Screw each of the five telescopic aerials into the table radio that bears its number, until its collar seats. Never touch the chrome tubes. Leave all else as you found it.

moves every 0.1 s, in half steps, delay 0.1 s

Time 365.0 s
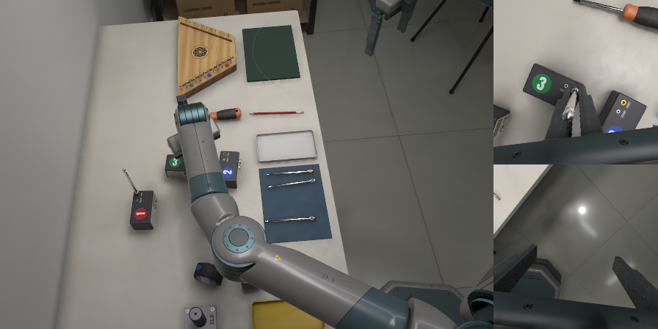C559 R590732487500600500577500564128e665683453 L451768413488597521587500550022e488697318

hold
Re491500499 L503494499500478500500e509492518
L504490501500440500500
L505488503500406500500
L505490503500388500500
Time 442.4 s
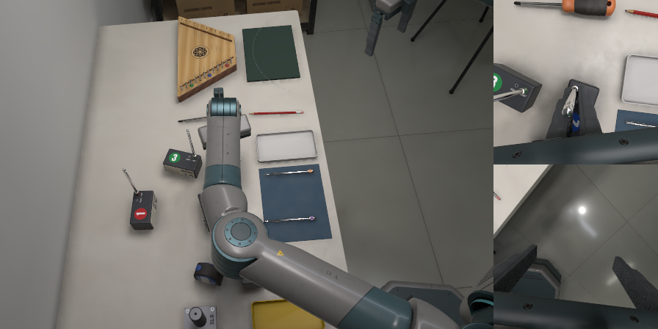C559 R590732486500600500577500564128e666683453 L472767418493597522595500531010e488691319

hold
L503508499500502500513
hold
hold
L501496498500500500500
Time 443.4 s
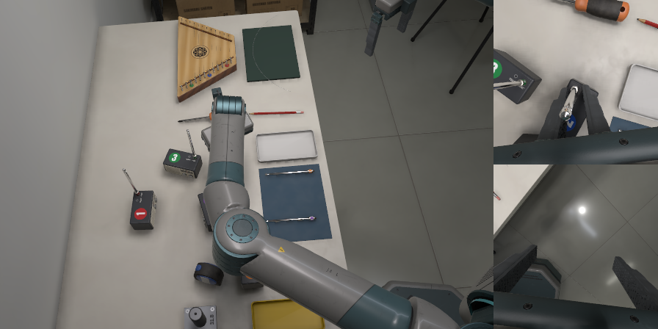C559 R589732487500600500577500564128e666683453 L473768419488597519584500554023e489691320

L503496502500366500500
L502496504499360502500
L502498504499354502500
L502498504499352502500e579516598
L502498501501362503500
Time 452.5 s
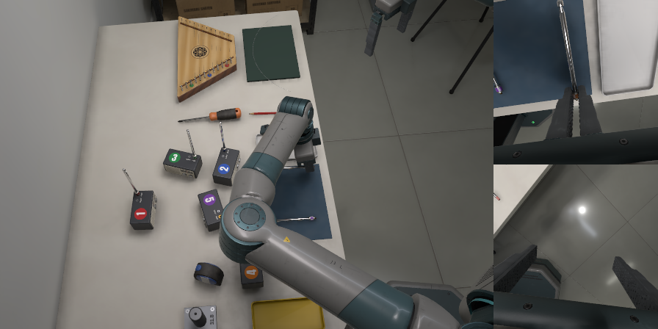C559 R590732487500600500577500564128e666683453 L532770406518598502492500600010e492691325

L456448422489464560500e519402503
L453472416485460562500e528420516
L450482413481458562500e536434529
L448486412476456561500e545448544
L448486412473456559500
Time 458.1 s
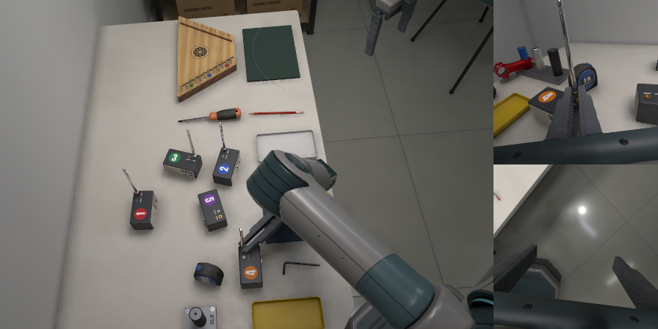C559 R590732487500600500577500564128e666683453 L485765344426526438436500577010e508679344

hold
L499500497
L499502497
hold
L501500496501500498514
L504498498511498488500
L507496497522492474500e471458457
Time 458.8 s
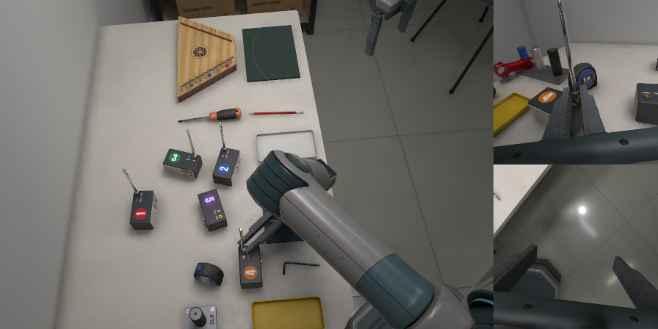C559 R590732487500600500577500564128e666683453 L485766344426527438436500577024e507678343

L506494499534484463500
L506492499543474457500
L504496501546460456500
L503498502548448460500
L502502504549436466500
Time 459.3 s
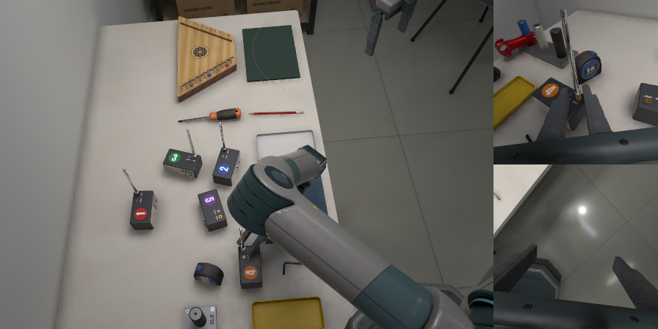C559 R590732487500600500577500564128e666683453 L486765344444555439426499568024e498669329

L502502504549426473500e438512387
L499502502551414481500e440530385
L498502499549402487500
L497502498549388494500
L497502501547376502500
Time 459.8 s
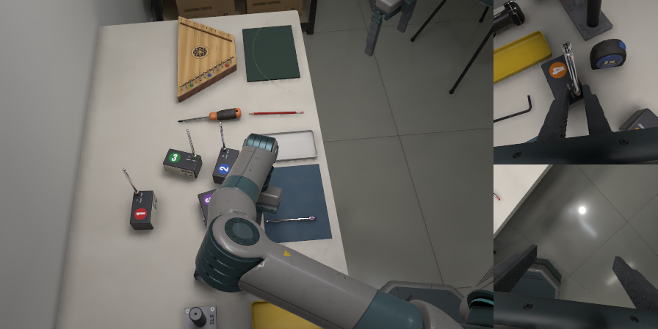C559 R590732487500600500577500564128e666683453 L487766345488583446402499520024e486671305

L496502499542368509500e463536367
L496500499536366514500
L495500497526382515500
L498500496518406512500
L501498498510442507500
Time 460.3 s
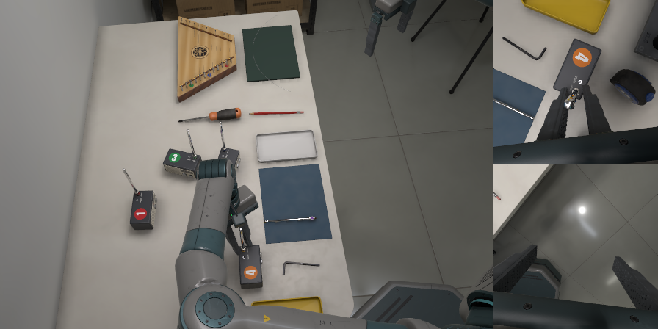C559 R589732486500600500577500564128e666683453 L485766345517596478423499436024e479676278

L503498499505470503476
L502498501
Le502494508
hold
L501500498500508500500
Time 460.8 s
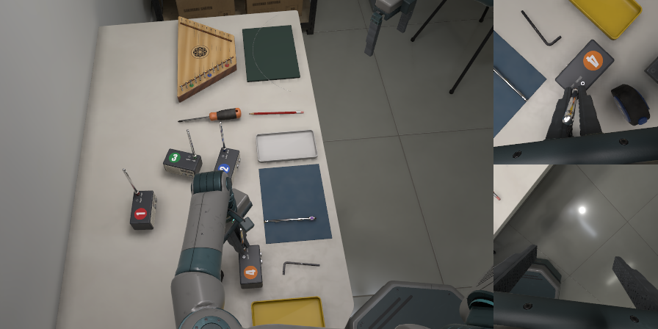C559 R589732487500600500577500564128e665683453 L485766345519597487443500418010e478676272

L503502499500550500500
L504506501500598500500
L506508502500634500500e503500553
L508508503500650500500e504494544
L509508501500656500500e503496531
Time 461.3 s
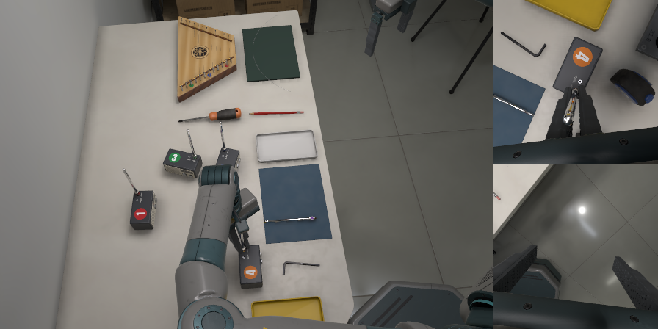C559 R590732486500600500577500564128e665683453 L485766345510597479409500458010e479675279

L510508499501658498500e502498516
L511508498501658498500e499500497
R501498498 L512508496499658497500e498502482
L512508496499658497500e496506466
L512508493498658496500e496508449
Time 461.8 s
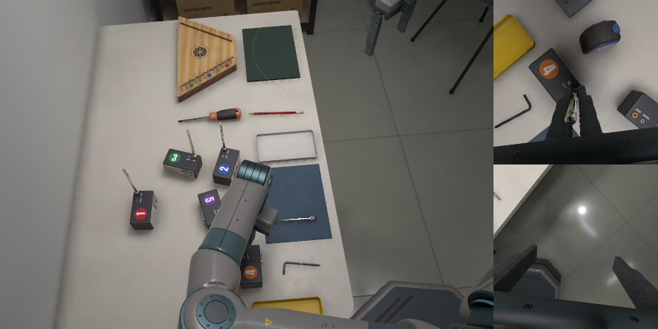C559 R589732486500600500577500564128e665683453 L486766345484597482422498562010e479673277

L510508492498656496500e496512435
L511508491498654496500e496516423
L509508489498648496500e498520417
L509508489497642498500e501518416
L507508490497634498500e503520420
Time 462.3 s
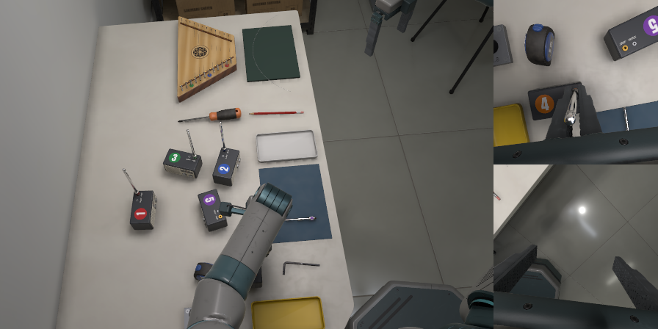C559 R590732487500600500577500564128e665683453 L486766345476597505518499598010e479675262

L505508489497626498500e504522428
R503498499 L505508489497620498500e506518434
L503508488498618499500
L502508489498616499500
L502508489498608499500
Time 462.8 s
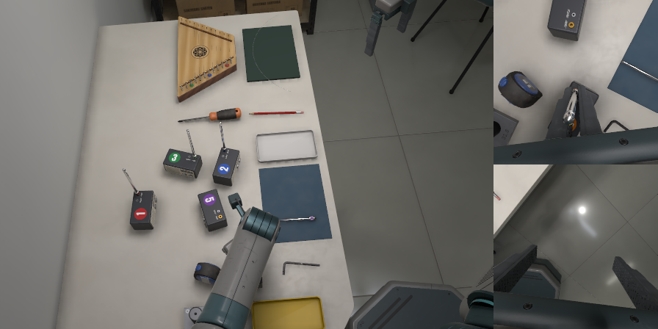C559 R590732487500600500577500564128e665683453 L486767344487597520583500556010e480678250

L501508491497578501500
L501508491497544501500
hold
hold
hold
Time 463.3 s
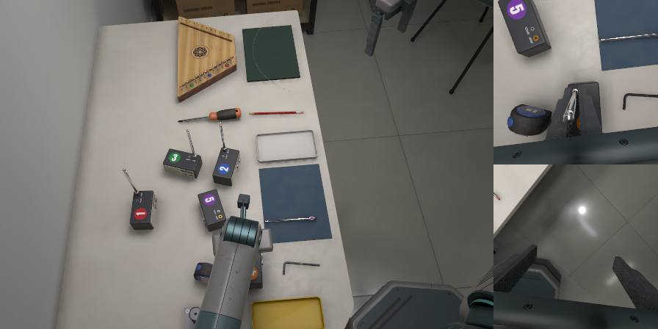C559 R590732487500600500577500564128e665683453 L486767344498597524600500509010e481681245

hold
L501508491497500501513
hold
hold
R501498498
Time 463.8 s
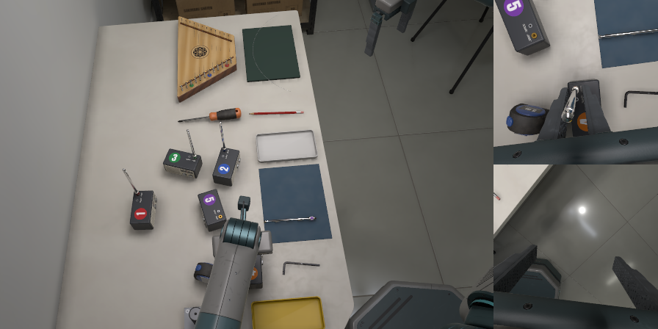C559 R589732486500600500577500564128e665683453 L486768343498597523600500509023e481681244

L504494501500480500500
L506492502500446500500e495508511
L506490502500416500500e492522523
L507492500500396500500e489528531
L506494502500386500500e486536546
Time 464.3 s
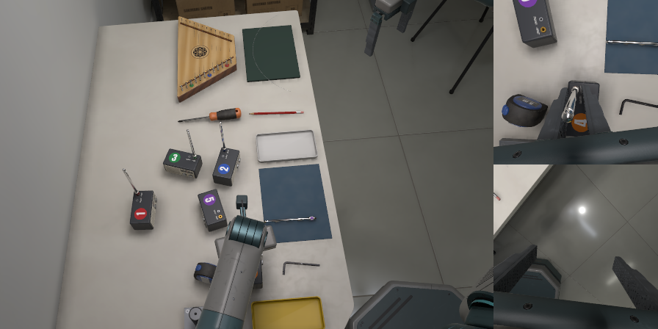C559 R589732487500600500577500564128e665683453 L487767343491597521593500538023e480683247

L505496503500380500500e485542555
R503498499 L504498505500376500500
L504498505502372501500
L504498505501366503500
L504498505499358502500
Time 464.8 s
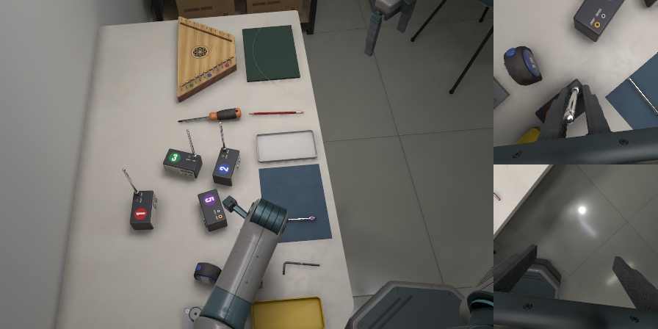C559 R589732487500600500577500564128e665683453 L487767344480597509540500592023e477688257

L502498504499352502500e497498592
L499498504499348502500
L498496503499344502500
R502498497 L498498503500342500500e502502554
L497498501500342500500
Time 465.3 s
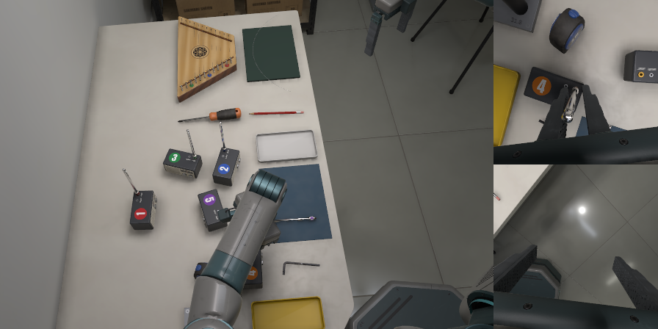C559 R589732487500600500577500564128e665683453 L487767345482597487442500581023e477689273

L497498501499342502500
L496498499499344502500
L496498499499344502500
L495498497500344500500
L496498495500342500500
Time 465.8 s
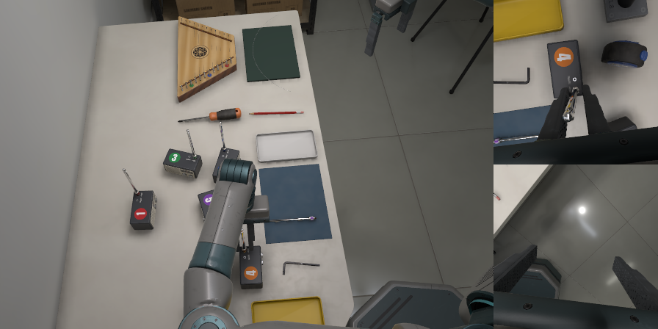C559 R590732487500600500577500564128e666684453 L486767345504597477401500483023e477690276

L497498493500342500500
L497498493500342500500e500508435
L497498493500344500500
L500498493500346500500
L503498492500350500500e508500423
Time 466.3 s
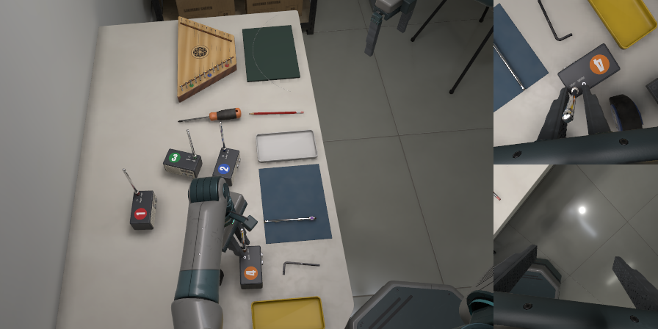C559 R589732486500600500577500564128e666683453 L485767344522597496482500402023e477693261

L503498492501356498500e511496423
L503496495501362498500
L505498496501368498500
L507498497500374500500
L507498497500400500500
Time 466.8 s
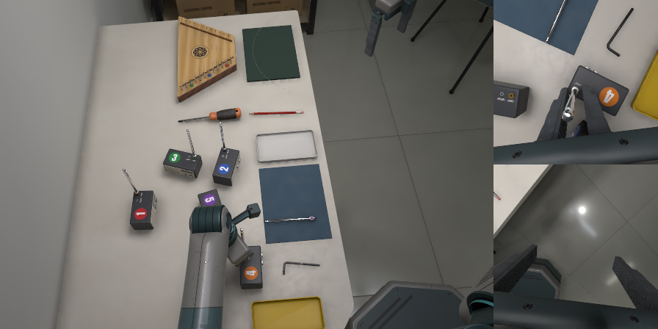C559 R589732486500600500577500564128e665683453 L485767343517597515567500425023e479693248

L504496498503438499500
hold
L501498498500490500477
L503498499500498500500
hold
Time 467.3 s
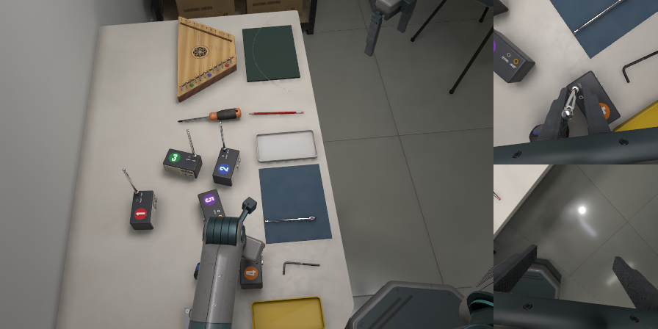C559 R589732486500600500577500564128e665683453 L486767343509597522592500462021e480693243

hold
hold
L502500501500524500500
L502504501500562500500
L499506502500594500500e491498542
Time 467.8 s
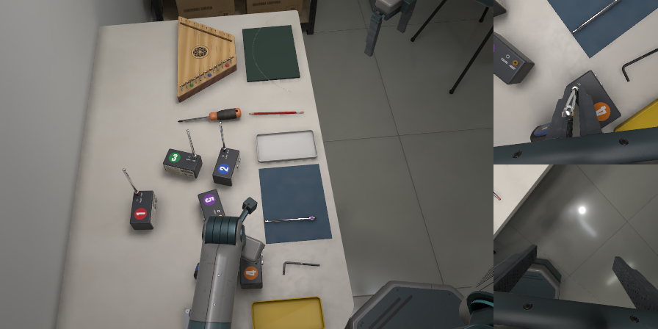C559 R589732486500600500577500564128e665683453 L486767343510597521590500456010e480693244

L499508502500616500500
L499508504500628500500
L499508504500638500500e487520578
L502508504500644500500
L504508505502650501500
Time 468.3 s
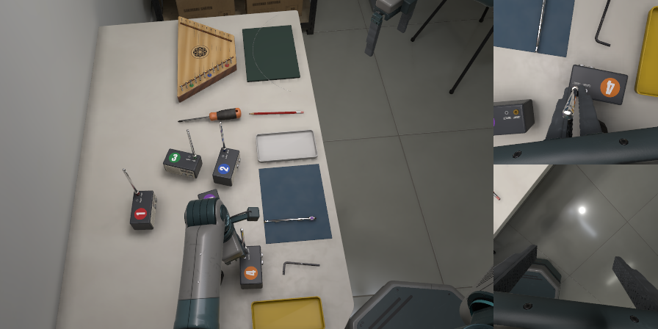C559 R590732486500600500577500564128e665683453 L485767344523597506527500404010e478693254

L504508505502654501500
L505508503500656500500e497496587
L508508503500658500500e499488577
L507508500500658500500e501488563
L507508500500658500500e502494554
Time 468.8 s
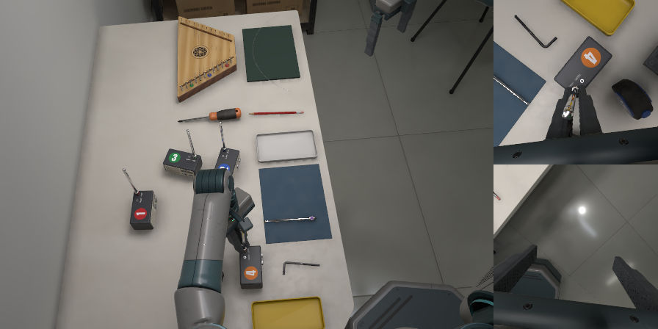C559 R590732487500600500577500564128e665683453 L485767345516597483427500432010e476694270

L508508498500658500500e502498540
L509508497500658500500e501498520
L508508496501658498500e501496503
L507508493498658499500
L506508492498660499500
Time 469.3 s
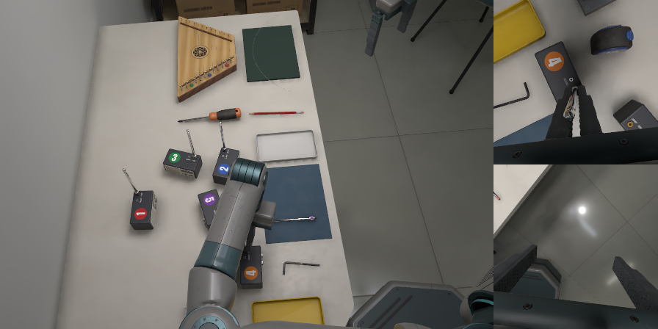C559 R590732487500600500577500564128e666683453 L487767346491597479406499535010e477692277

L506508492498660499500
L504508491498658499500
L501508491498654499500
L501508491498648499500
L498508492498642499500
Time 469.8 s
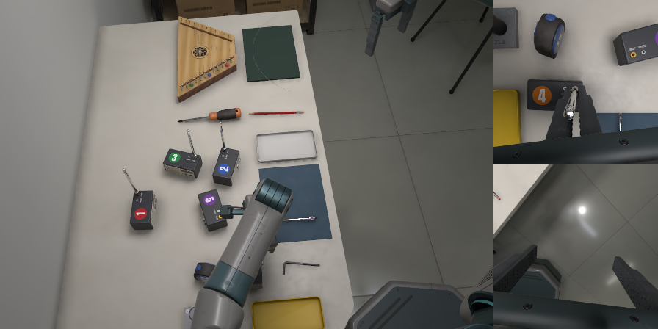C559 R590732486500600500577500564128e665683453 L488767344477597498490499599010e476692267

L498508492498636499500
L497508493498630499500
L497508493500626500500e512502428
L497508493500624500500
L496508495500622500500
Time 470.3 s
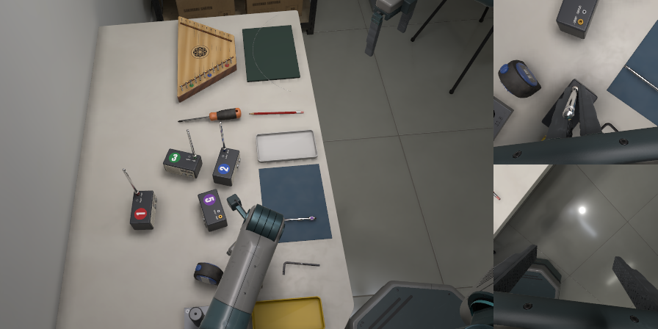C559 R590732486500600500577500564128e665684453 L487767343485597517574500567010e478693251

L496508495500616500500
L497508498500588500500
L499508497500552500500
hold
hold
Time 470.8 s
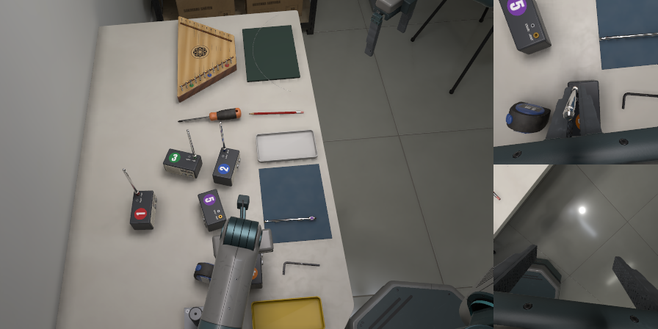C559 R590732486500600500577500564128e665684453 L487767343498597523600499509010e480694243

hold
hold
L501508498499500502513
hold
hold
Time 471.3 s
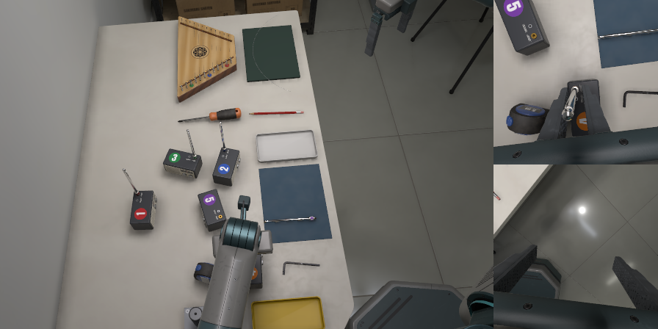C559 R589732487500600500577500564128e665684453 L486768343498597523600500508023e480694243

L503496499500500500500
L504494498500486500500
L504492501500452500500
L506492502500418500500
L508492503500396500500
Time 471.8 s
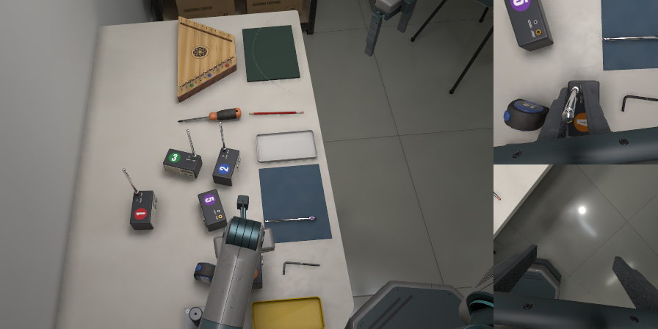C559 R589732486500600500577500564128e665684453 L487767343494597522596500529023e480694244

L506494502500386500500
L506496502500380500500
L505496503500376500500
L504498505501372503500
L502498504499366502500
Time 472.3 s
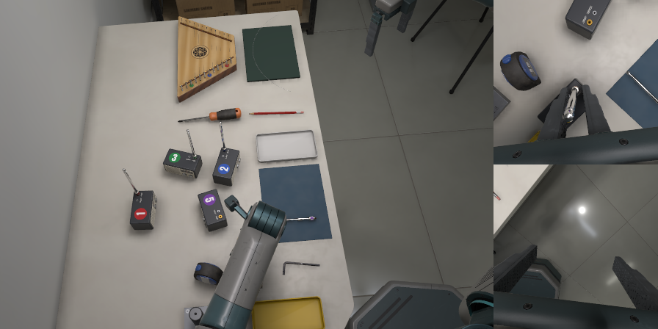C559 R589732486500600500577500564128e665684453 L488767344481597512550499587023e478694253

L502498504499360502500e492498588
L502498504499352502500
L501498506499348502500
L499500504499344502500
Re491502499 L498498503499342502500e501504556
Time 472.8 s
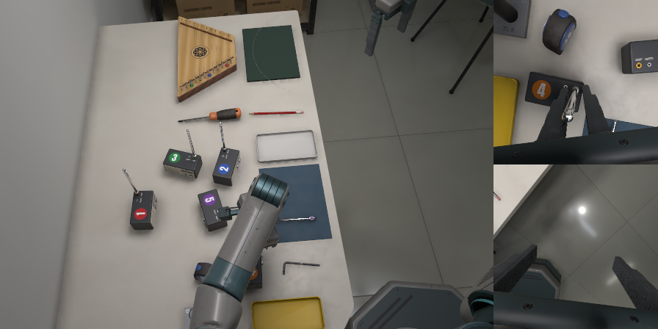C559 R590732487500600500577500564128e666683453 L488767345480597489453500588023e476694269

L496496502499342502500
L497496501499344502500
Re491502499 L496496499500344500500e500506507
L497498498500344500500
L495498497499342502500
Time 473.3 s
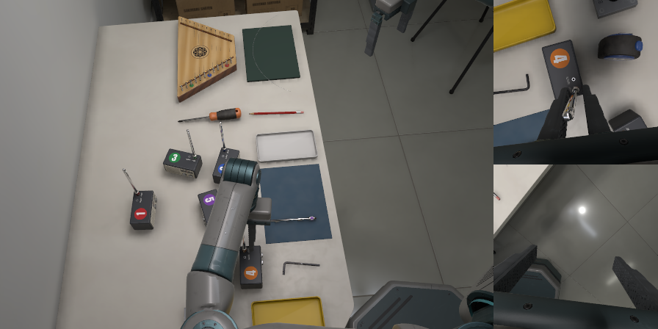C559 R590732487500600500577500564128e666683453 L486767345504597477401500486023e477696276

L495498497499342502500
L496498495500342500500
L497498493500342500500
L498498492500344500500
L500498493500346500500
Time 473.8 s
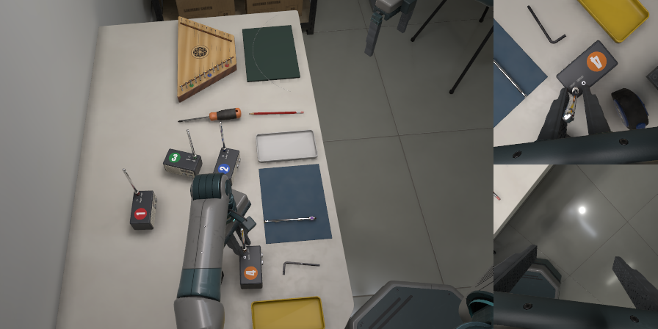C559 R589732486500600500577500564128e666683453 L485767345522597493470500405023e476698264

L503498492500350500500e507500421
L503498492500354500500e511500423
L504498493501360498500e511496430
L505498496501366498500e511496440
L505498496501370498500
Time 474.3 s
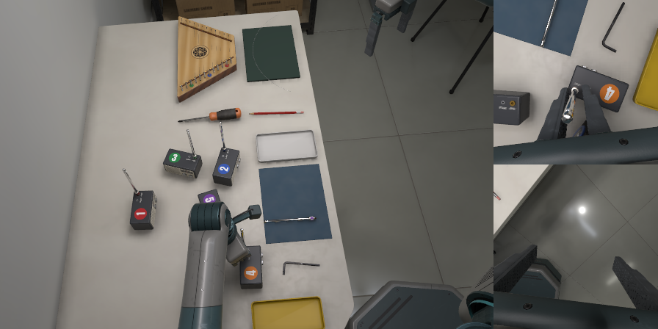C559 R589732486500600500577500564128e665683453 L486767343517597515566500425023e479698248

L505496496503398499500
L504496498503436499500
L504498498
L503498499500490500477
hold
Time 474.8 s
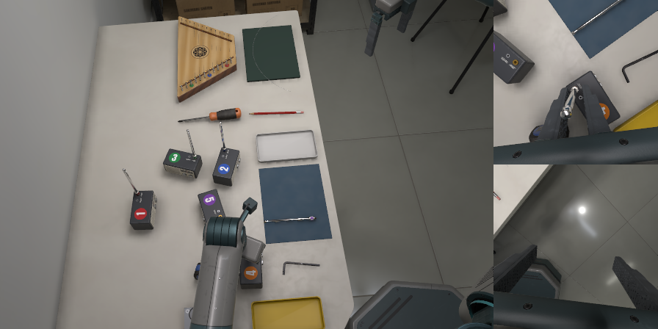C559 R589732486500600500577500564128e665683453 L486767343509597522592500461023e480698243

hold
L503498499
hold
L503500499500526500500
L500504500500564500500
L499506502500598500500
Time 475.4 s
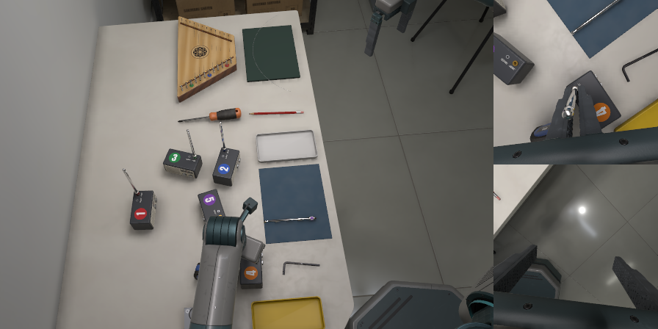C559 R589732486500600500577500564128e665683453 L486767343512597520587500450009e479698244

L501508503500620500500e487502559
L499508504499630502500
L501508506499638502500
L502508504500644500500
L504508505500650500500
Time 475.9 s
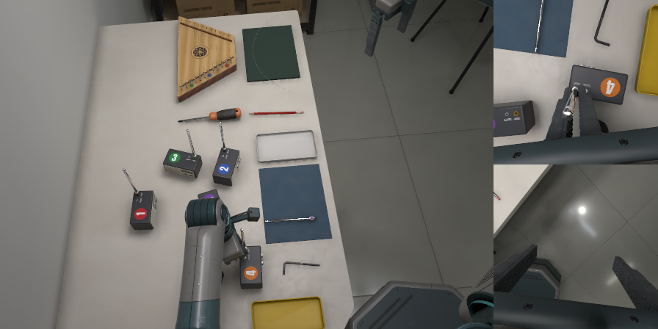C559 R590732486500600500577500564128e665683453 L485767344523597503515500401009e477698257

L504508505500656500500e494502592
L507508504500658500500e497498587
L508508503500658500500e499494577
L508508503500658500500
L509508501501658498500
